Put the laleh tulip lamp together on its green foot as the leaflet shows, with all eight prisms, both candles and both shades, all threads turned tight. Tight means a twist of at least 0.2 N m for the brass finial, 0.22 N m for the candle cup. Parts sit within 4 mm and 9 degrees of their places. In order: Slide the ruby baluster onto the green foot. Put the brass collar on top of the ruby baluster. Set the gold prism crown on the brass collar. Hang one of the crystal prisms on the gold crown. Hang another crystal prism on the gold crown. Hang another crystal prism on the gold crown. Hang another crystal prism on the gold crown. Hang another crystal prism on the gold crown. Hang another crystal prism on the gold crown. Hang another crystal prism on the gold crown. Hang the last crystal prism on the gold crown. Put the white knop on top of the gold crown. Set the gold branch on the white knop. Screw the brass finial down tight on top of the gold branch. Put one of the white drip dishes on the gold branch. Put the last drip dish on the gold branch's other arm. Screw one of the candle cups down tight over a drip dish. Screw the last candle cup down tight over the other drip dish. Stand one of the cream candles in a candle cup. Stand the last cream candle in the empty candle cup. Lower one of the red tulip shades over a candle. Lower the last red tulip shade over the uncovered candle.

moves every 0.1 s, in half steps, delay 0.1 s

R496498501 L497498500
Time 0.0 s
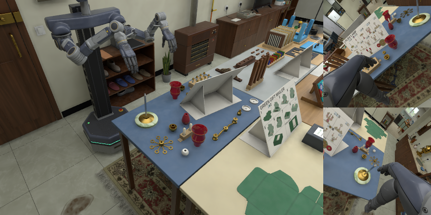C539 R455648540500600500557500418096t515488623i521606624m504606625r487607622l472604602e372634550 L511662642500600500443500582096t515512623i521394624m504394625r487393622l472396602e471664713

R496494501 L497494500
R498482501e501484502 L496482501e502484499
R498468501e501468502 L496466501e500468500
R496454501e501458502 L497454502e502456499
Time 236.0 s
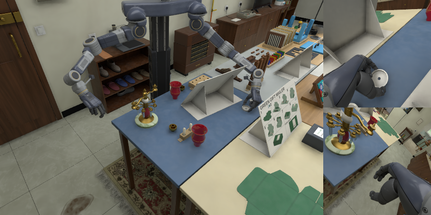C539 R410690479501600501585499448036t515521624i523572626m506572625r490540566l478539559e395628564 L647724535460591491479500598034t515488624i516420625m506456571r490460564l479461557e620658623

L507464497m500500497r500500497l500500498e519484532
L509440494e521474530
L515414486m500500497r500499497l500499498e527460521
L511404484e529456519
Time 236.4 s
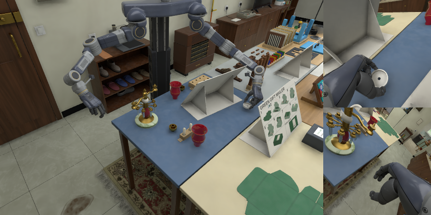C539 R411690479501600501585499448036t515521624i523572626m506572625r490540566l478539559e395628564 L647715535461591491479500598034t515487624i515420625m506456567r490460560l479461554e623655626

Re498490498 L501406486m500500497l500499498e526456523
L477416482m500499498r499499498e520462524
L448426472e515468519
L427440463e513474508
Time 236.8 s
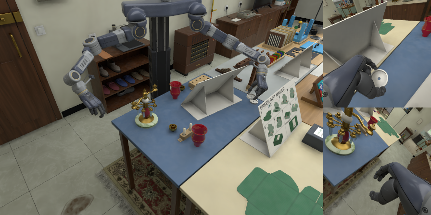C539 R410690479501600501585499448036t515521624i523572626m506572625r490540566l478539559e395627564 L646694531461592491479500598034t515487624i515420625m506456564r490459557l479460552e628647629

L416454456m500499499r500498499l500499499e513476498
L411464453e512476488
L409470453e512474478
L407474453
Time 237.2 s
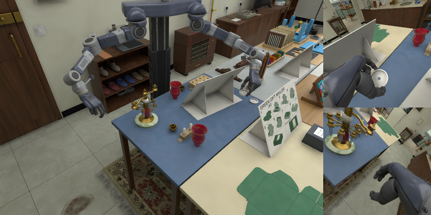C539 R410690480501600501585499448036t515521624i523572626m506572625r490540566l478539559e395627564 L627682523461592492479500598035t515487624i515420625m506455563r490457556l478459551e630643628

L407474455
L407474455
L407474453e506468442
L407474453e504464434
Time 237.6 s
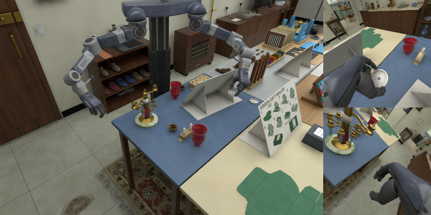C539 R410690479501600501585499448036t515521624i523572626m506572625r490540566l478539559e395627564 L609676514461592492479500598035t515487624i515420625m506455562r490457556l478458551e632639620

L407474453e497468428
L407474455e490470423
L404476456e484470420
L402480460e476472416
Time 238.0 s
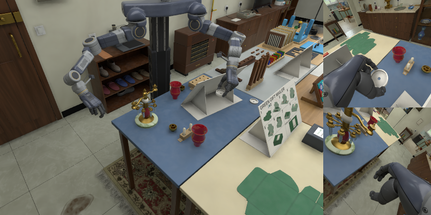C539 R410690479501600501585499448036t515521624i523572626m506572625r490540566l478539559e395627564 L584668503461592492479500598035t515487624i515420625m506455562r490457556l478458551e631634605

L401482464e470472417
L400484468e464472418
L398486469e456478419
L397490473e447480419
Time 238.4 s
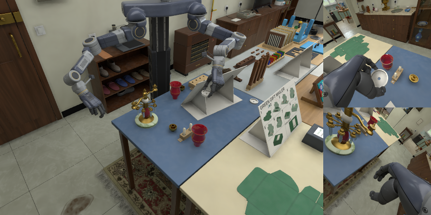C539 R410690479501600501585499448036t515521624i523572626m506572625r490540566l478539559e395627564 L564664496460591492479500598035t515487624i515420625m506455562r490457556l478458551e625629588

L396494477e441480422
L393498483e434480425
L393500487e429482430
L394502489e421482433
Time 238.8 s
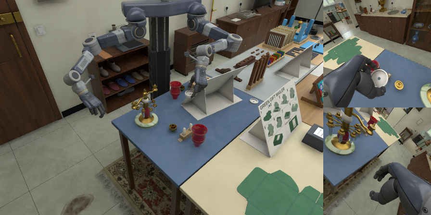C539 R410690479501600501585499448036t515521624i523572626m506572625r490540566l478539559e395627564 L537661490460591492479500598035t515487624i515420625m506455562r490457556l478458551e613627572

L394502489e416482438
L394502491e409482443
L394504491e405484450
L392504491e396482455
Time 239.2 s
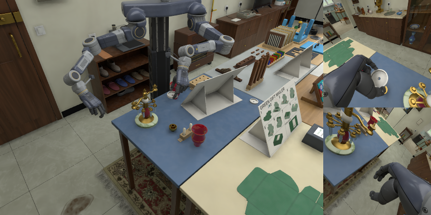C539 R410690479501600501585499448036t515521624i523572626m506572625r490540566l478539559e395627564 L513661488460591492479500598035t515487624i515420625m506455562r490457556l478458551e596625560

L394502491e393480462
L394502491e389482472
L394504491e384486481
L396508491e378484488
